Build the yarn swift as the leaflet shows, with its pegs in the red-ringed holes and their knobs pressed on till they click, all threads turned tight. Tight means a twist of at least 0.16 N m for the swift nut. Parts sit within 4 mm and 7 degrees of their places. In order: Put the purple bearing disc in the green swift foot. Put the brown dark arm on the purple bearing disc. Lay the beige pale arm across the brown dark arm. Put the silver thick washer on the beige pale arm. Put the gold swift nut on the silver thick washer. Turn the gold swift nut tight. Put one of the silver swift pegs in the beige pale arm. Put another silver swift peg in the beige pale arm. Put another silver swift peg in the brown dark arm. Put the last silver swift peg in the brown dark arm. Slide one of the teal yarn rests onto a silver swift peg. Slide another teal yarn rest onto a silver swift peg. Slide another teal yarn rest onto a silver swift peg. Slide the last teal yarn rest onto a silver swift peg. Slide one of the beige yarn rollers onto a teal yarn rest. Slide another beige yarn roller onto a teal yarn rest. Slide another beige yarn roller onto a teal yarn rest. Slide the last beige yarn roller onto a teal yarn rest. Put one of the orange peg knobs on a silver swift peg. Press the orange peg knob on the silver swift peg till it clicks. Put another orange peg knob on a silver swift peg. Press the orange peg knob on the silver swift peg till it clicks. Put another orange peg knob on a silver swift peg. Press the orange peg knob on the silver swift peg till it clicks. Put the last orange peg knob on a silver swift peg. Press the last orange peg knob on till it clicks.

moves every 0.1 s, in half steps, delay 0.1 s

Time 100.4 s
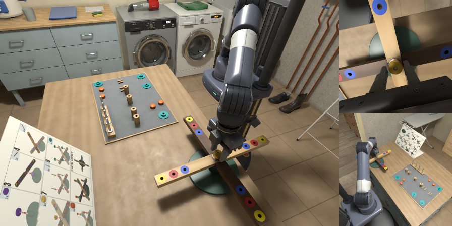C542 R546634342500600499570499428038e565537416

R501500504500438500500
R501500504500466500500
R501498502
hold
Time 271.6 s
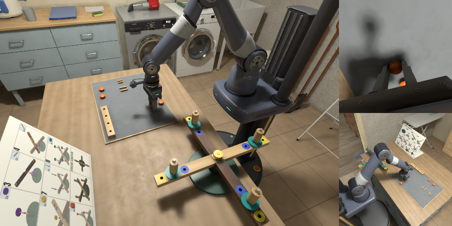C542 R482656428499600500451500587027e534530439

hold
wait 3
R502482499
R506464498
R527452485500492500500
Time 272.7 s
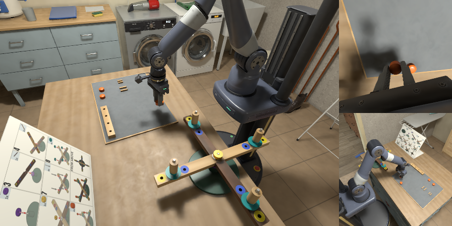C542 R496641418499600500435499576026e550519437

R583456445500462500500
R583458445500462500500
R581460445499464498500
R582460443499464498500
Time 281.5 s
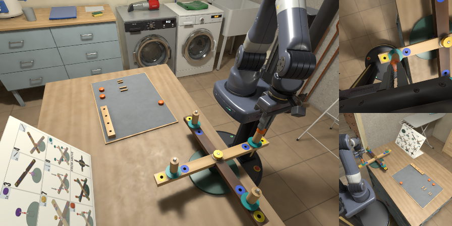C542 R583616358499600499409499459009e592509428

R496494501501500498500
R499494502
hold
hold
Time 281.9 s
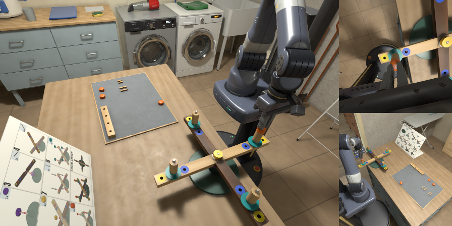C542 R583615358500600499409500459009e592508428

hold
R497484503500500500531
R492470508
R470470529500510500500
R448482547500520500500
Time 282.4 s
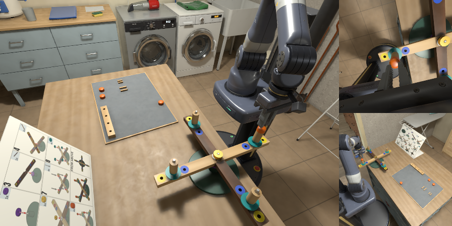C542 R581611359500600499408500460024e592507433

R433496559500528500500
R425510568500534500500
R423518570500536500500
R423522570501534502500
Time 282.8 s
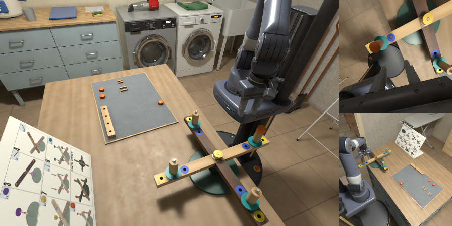C542 R566611372500600499402500482040e590506440

R423526568501534502500
R423530568501536502500
R425532568501536502500
R426532565501536502500
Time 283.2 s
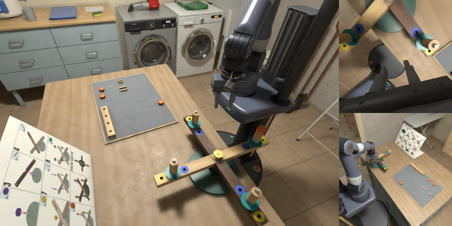C542 R547618389500600499401500512040e587506442

R424534566500536500500
R424534566500534500500
R426534565502534501500
R426536565502536501500
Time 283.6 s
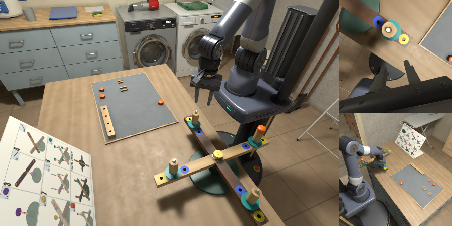C542 R531626403500600499407500538040e579507440

R426538565501536502500
R424540566501536502500
R426540565501534502500
R428540565501534502500
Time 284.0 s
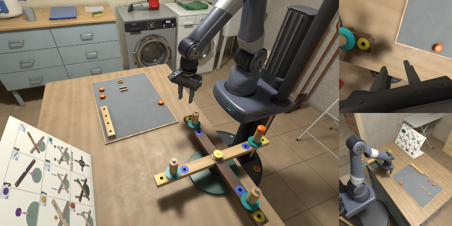C542 R516633415500600499419500559040e566511440

R426540565502536501500
R427542561502534499500
R432542557500532500500
R441538551501528502500
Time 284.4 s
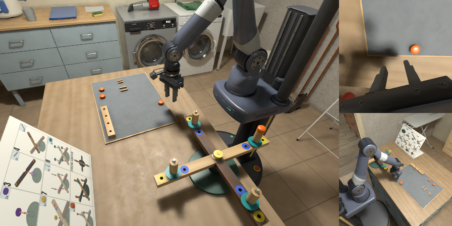C542 R500642429500600500437500578040e550518442

R458532538501520502500
R473524524
R489514511501502502500
R497506503
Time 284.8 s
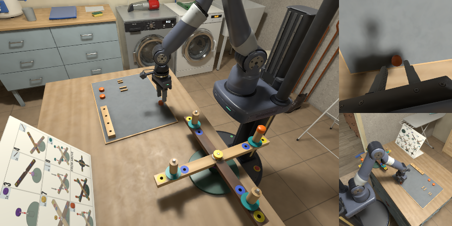C542 R492649436500600499447500585040e543522444

hold
hold
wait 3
R504498499
hold
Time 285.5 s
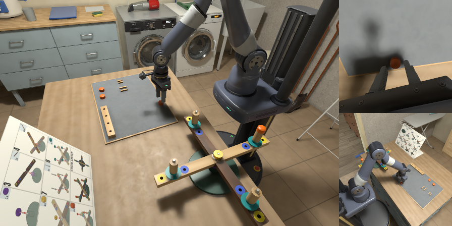C542 R492649436499600500447500585040e543522444

hold
hold
R500510500
R500522500
R501526502
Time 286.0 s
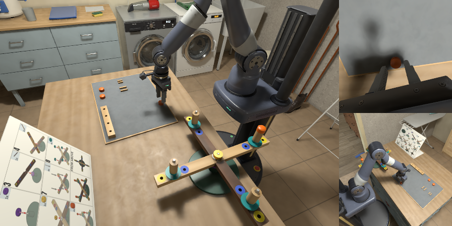C542 R492651435499600500447500585040e541523444

R501524502
R502518501
R502510499
hold
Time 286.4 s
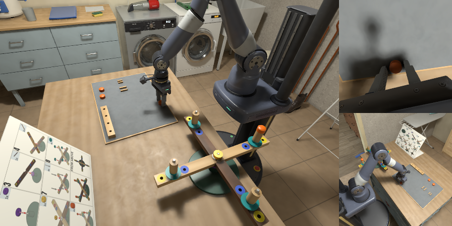C542 R492656436499600500447500585040e538526443

hold
R501498502500500500460
hold
hold
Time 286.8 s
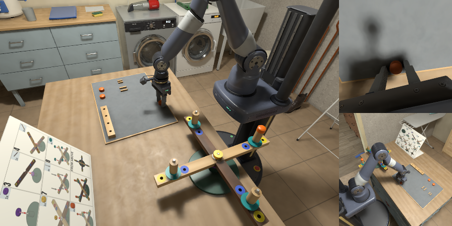C542 R492656436499600500447500585030e538526443

hold
hold
hold
R502484499
R503466497
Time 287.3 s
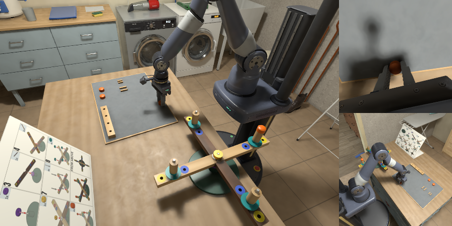C542 R492653435499600500447500585026e539525444

R514446482500502500500
R526434464
R536426447500504500500
R543428435499506498500
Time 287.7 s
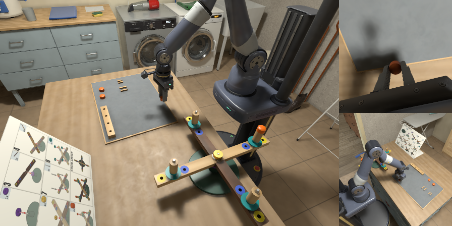C542 R497641428499600500449499586026e551517442

R545434430499506498500
R547436427499506498500
R547438427500506500500
R549438427500506500500
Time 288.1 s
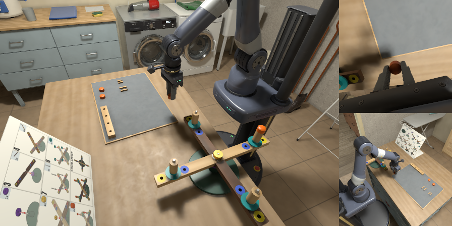C542 R507627412499600500453499588026e565511439

R549442427498504499500
R546442426498504499500
R546444426500506500500
R548446425500506500500
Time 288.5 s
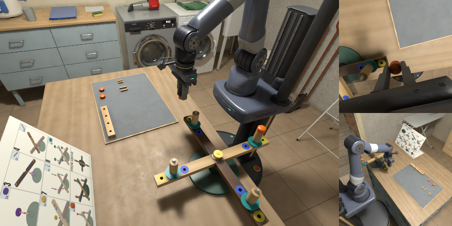C542 R519612393499600500457499590026e576508438

R547450427498506499500
R541460437498504499500
R530476451
R520490466500502500500
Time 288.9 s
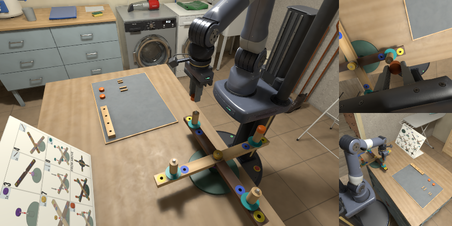C542 R527605381499600500459500591026e580508436

R510498485
R503502497
hold
hold
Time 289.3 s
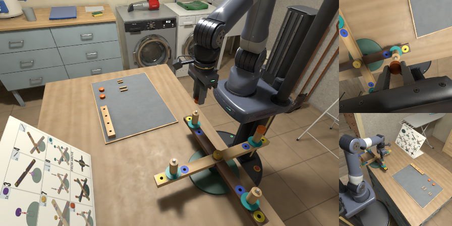C542 R529605379499600500460500592026e580508435

hold
hold
hold
R499498504
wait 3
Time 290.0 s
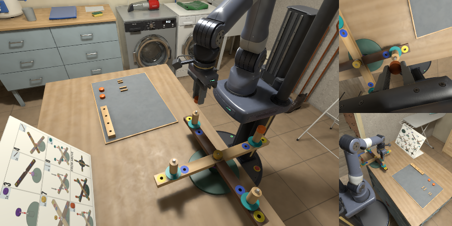C542 R528605380499600500460500592026e580508436

R501520502
R501542502
R499550502
R499544502
R501530502
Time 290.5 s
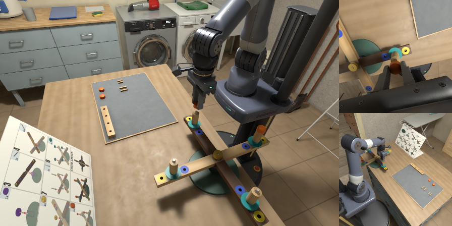C542 R528614380499600500460500591026e577509432

R501518502
R501514502
R501512502
R501506502
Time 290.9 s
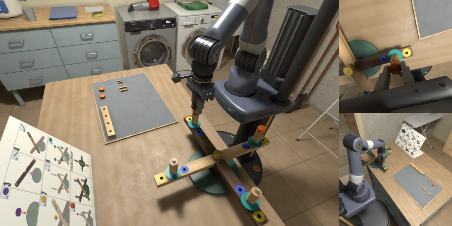C542 R528619380499600500460500591026e575510431

hold
hold
R501498502500500500510
R501500502500500500509
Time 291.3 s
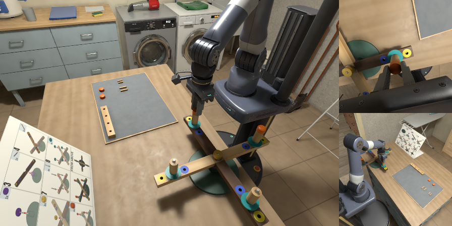C542 R528619380499600500460500592027e575510430

hold
hold
R501498502
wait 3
R501490502
R501482502
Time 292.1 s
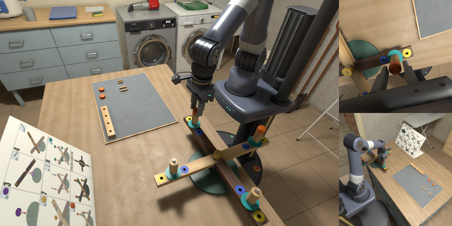C542 R528618380499600500460500591035e575510431

R501480502
R498482501
R498488501499500498500
hold
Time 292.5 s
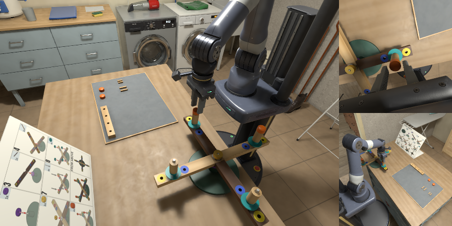C542 R528615380499600500460500591035e577509432

hold
R501500502500500500474
hold
hold
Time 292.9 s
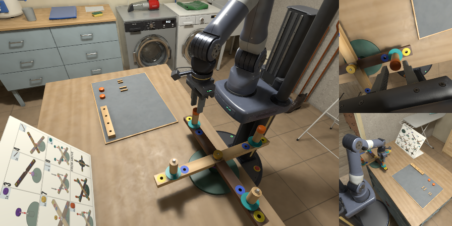C542 R528615379500600500460500591027e576509432

hold
hold
hold
hold
R501502502
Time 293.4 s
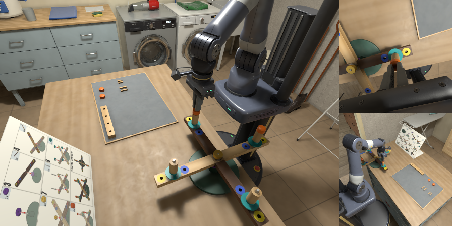C542 R528615379500600500460500591009e576509432

R501504502
R501506504498500501500
R500506506496500499500
R500506506495500497500
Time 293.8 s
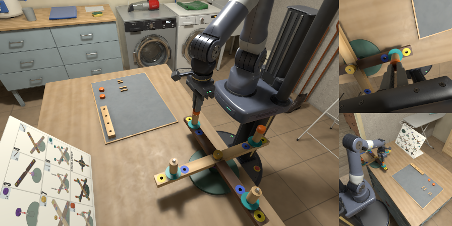C542 R528616380500600498460502591009e576509432

R497508505495500497500
R499510504496500499500
R499512504496500499500
R499514504496500499500
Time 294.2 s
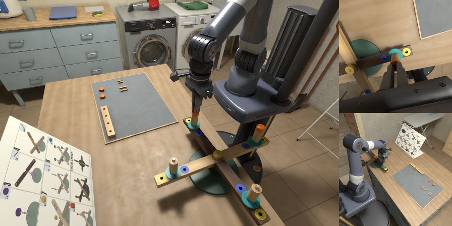C542 R528618381501600494460506591009e575510433

R501518504498500499500
R502522501497500497500
R502526501
R502524501499500498500
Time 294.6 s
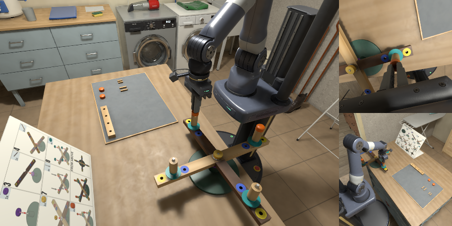C542 R527619381502600492460508591009e575510433

hold
hold
R502526501499500498500
R502528501497500497500
R503528503
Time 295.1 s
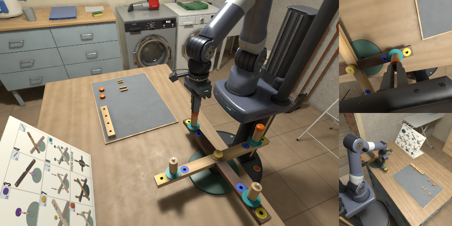C542 R527619381503599490460510591009e575510433

hold
R504526501
hold
hold
R504518501504500499500
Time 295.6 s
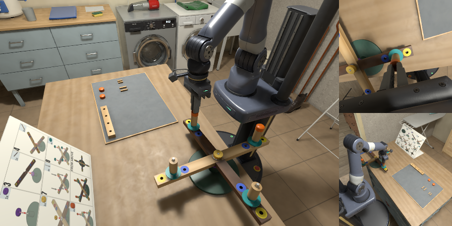C542 R527619381503599490460510591009e575510433

R504512501506500500500
R504504499506500500500
R504500499504500501500
R502496499504500501500
